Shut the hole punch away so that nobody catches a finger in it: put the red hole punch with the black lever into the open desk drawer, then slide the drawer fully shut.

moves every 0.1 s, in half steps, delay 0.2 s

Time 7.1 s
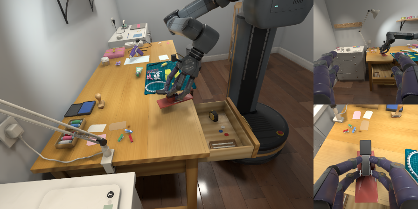C536 R509605410442580485475501597015t522483675i522518676m478523676r478478675e522554524 L670547358400507493494509599152t522588676i522412676m478412676r478588676e761584460

R600496495501514492500e471478414
R589496494501514492500e465450409
R576496495501512492500e467430408
R554498497502508494500e477434427
R539502499502506496500e491468450
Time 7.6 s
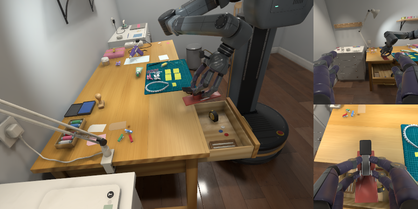C536 R538604408446584494489501599015t522483675i522518676m478523676r478478675e514547500 L670547358401507493493509599152t522588676i522412676m478412676r478588676e761584460

R535504500499506497500e503506467
R536504498500506496500e512536477
R536508496502506496500e518552479
R538532497502506501500e519550471
R536558498500504504500e520542467
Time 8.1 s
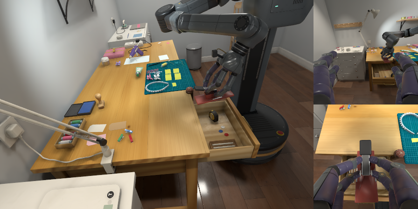C536 R550605408448585497496500600015t522483675i522518676m478523676r478478675e512543487 L670547358400507493494509599152t522588676i522412676m478412676r478588676e761584460

R524582499499502508500e515528469
R511596500498500510500e513518471
R504594502498500510500e513514471
R502582501499500508500e511508470
R502560501500500504500e506502475
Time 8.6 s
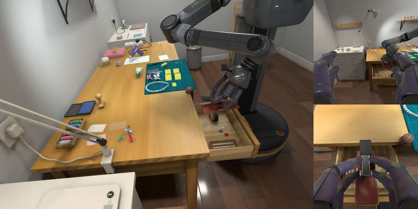C536 R557623407443582500499500600015t522483675i522518676m478523676r478478675e517554478 L671547358401507493493509599152t522588676i522412676m478412676r478588676e761584460

R501534503501500503500e503498482
R502514501e502498490
hold
hold
hold
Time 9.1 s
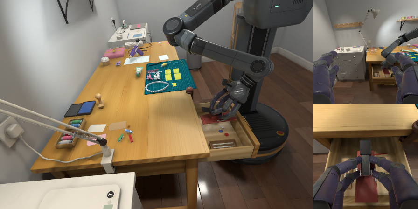C536 R558638407439579500499499600015t522483675i522518676m478523676r478478675e519555472 L670547358400507493493509599152t522588676i522412676m478412676r478588676e761584460

hold
R499510502
R499526502
R502550501
R503570499e514520487
R502574501e515520485
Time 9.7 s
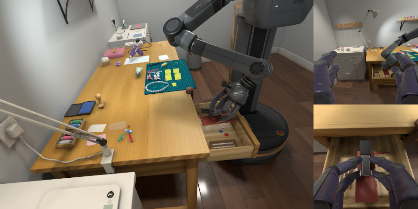C536 R557641407439579500499499600015t522483675i522518676m478523676r478478675e519556473 L670547358400507493494509599152t522588676i522412676m478412676r478588676e761584460

R502566501e517524492
R501552503
R502534501
R500518500
R503508499
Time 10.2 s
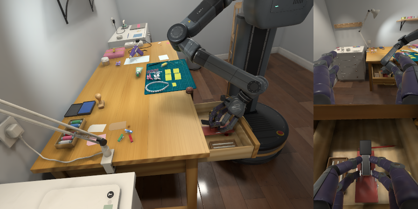C536 R558659407439579500500499600015t522483675i522518676m478523676r478478675e524563470 L670547358400507493493509599152t522588676i522412676m478412676r478588676e761584460

R500502500
hold
hold
R500502500t500518492i500473487m500473489r500526489
Rt500506497i500490496m500490497r500509497
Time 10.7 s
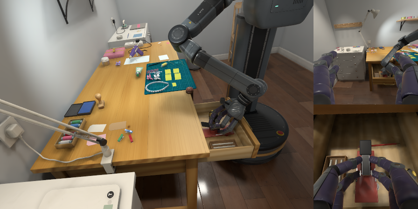C536 R558662407439579500499500600015t522483675i522518676m478523676r478478675e525564470 L671547358400507493494509599152t522588676i522412676m478412676r478588676e761584460

Rt500499500i500501500m500501500r500499500
Rt500498500i500502500m500502500r500498500
Rt500497500i500503500m500503500r500498500
Rt500496500i500503500m500503500r500497500
Rt500487500i500513500m500511500r500489500
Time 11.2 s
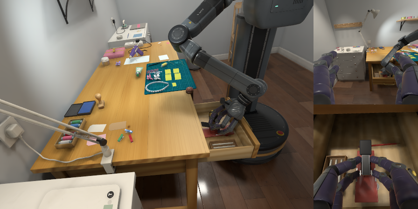C536 R558662407439579500499500600021t522481676i522520676m478525676r478475676e525564470 L671547358400507493494509599152t522588676i522412676m478412676r478588676e761584460

Rm500508500r500491500
Ri500508500m500505500r500495500
Ri500503500r500498500
Rr500500501
Rm500499500r500501500
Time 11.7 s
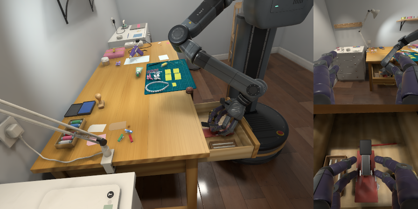C536 R558662407439579500499499600046t522467676i522533676m478534676r478467676e525564470 L670547358400507493494509599152t522588676i522412676m478412676r478588676e761584460

Rr500501500
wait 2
R504492500
R511480500e497488488
R520462500e495482481
R530448500e495478476
R542436503e498474464
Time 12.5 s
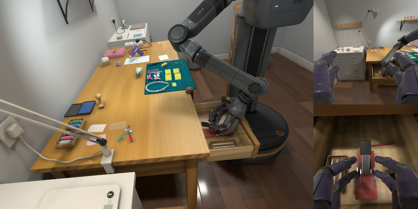C536 R559659407439579500499500600046t522467676i522533676m478533676r478467676e524563469 L670547358400507493494509599152t522588676i522412676m478412676r478588676e761584460

R554430501499500502500e503474451
R568440503e517482440
R581456504e532494431
R592476504e546502422
R600492505e562508415
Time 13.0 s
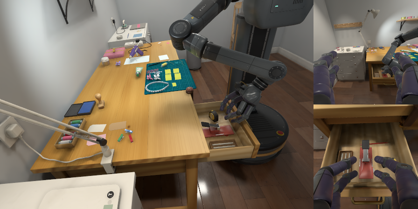C536 R574642408439579499499501600046t522467676i522533676m478533676r478467676e525557458 L670547358400507493494509599152t522588676i522412676m478412676r478588676e761584460

R602502506e571508415
R597512507502500501500e576504419
R581528504e577504431
R565548501e572502444
R549568501500500500500e566500452
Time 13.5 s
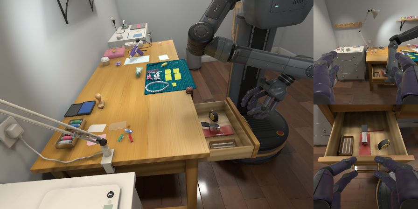C536 R601642409438578499499500600046t522467676i522533676m478533676r478467676e542558435 L671547358400507493493509599152t522588676i522412676m478412676r478588676e761584460

R536578502e565500460
R525574502e551510476
R522562500
R514542502
R508524501
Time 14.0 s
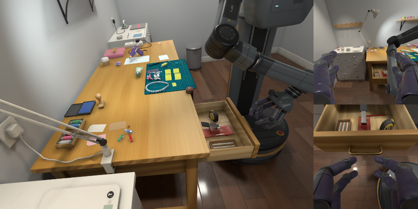C536 R612661409437577500499500600046t522467676i522533676m478533676r478467676e560559423 L671547358400507493493509599152t522588676i522412676m478412676r478588676e761584460

R503512499
R500504500500500500500
hold
hold
R491498501
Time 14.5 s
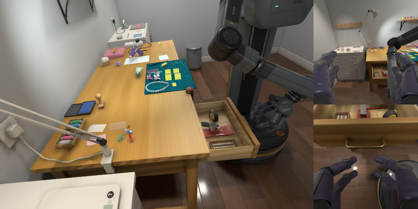C536 R614666409437578500499500600046t522467676i522533676m478533676r478467676e564562423 L671547358400507493494509599152t522588676i522412676m478412676r478588676e761584460

R478498500
R457500499
R437502499499500502500
R420502499
R397502497499500506500
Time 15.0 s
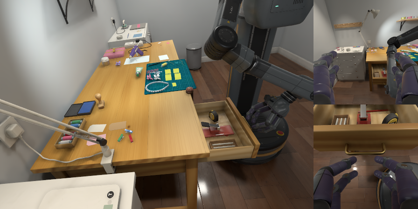C536 R607666409437578499499500600046t522467676i522533676m478533676r478467676e560561424 L671547358400507493494509599152t522588676i522412676m478412676r478588676e761584460

R384502496501500507500
R383502498501500507500t501499501 L496498500
R382502498499500508500
R384502496499500506500
R384502496501500507500
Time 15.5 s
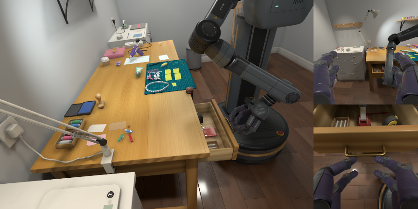C536 R583666409434575499499500600046t522467676i522533675m478533676r478467676e545554430 L671547358400507493494509599152t522588676i522412676m478412676r478588676e761584460

R383500498501500507500 L497500501
R383500498499500506500
R385500499499500508500
R399500498i500501501
R412500497500502504500t501499500e475476524
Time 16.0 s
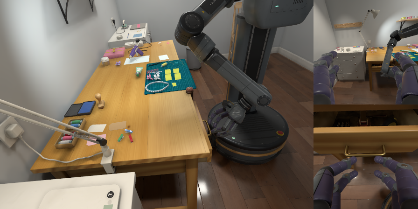C536 R555667409431572499499500600046t522467676i522533676m478533676r478467676e531547441 L671547358400507493494509599152t522588676i522412676m478412676r478588676e761584460

R429500498500502504500
R444500498500500504500
R457498499
R466498499t501498501
hold
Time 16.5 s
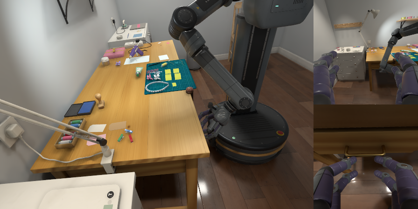C536 R539667409429570500499500600046t522467676i522533676m478533676r478467676e524542447 L671547358400507493494509599152t522588676i522412676m478412676r478588676e761584460

Ri500502501
hold
hold
Rt501498500
R487496499t501490500i500510501m500507500r500493500
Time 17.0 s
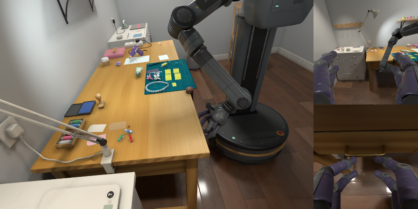C536 R537667409429570499499500600046t522467676i522533676m478533676r478467676e524541448 L671547358400507493494509599152t522588676i522412676m478412676r478588676e761584460

R498492499t501481500i500519501m500514500r500486500
R515484500t501479500i500522500
R541474500t501483499i500519499
R567466500t500496500i500508499
R582462500t499505500i500497500
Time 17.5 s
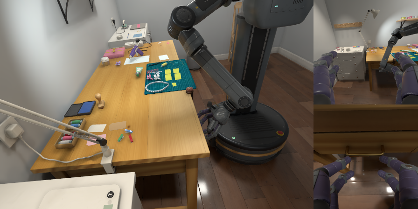C536 R539664409428570500499500600082t523448676i522550677m478545676r478455676e524541448 L670547358400507493494509599152t522588676i522412676m478412676r478588676e761584460

R585462499t499507500i500493500 L500500500
R577466502t500505500
R560472502i500496500
R541482500 L500500500
R522490500
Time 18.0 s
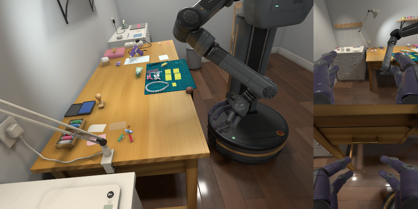C536 R561655409429570499499500600077t522452676i522549676m478547676r478453676e529543441 L670547358400507493493509599152t522588676i522412676m478412676r478588676e761584460

R509496499
hold
hold
hold
hold
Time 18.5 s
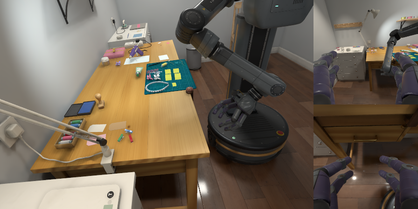C536 R565653409428570499499500600076t522452676i522547676m478547676r478453676e531544438 L671547358400507493494509599152t522588676i522412676m478412676r478588676e761584460

hold
hold
hold
hold
hold
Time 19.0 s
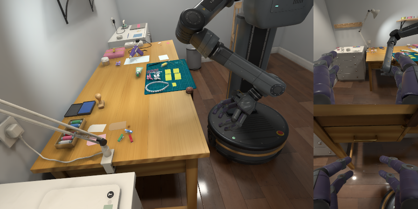C536 R565653409428570499499500600075t522452676i522547676m478547676r478453676e531544438 L671547358400507493493509599152t522588676i522412676m478412676r478588676e761584460

done
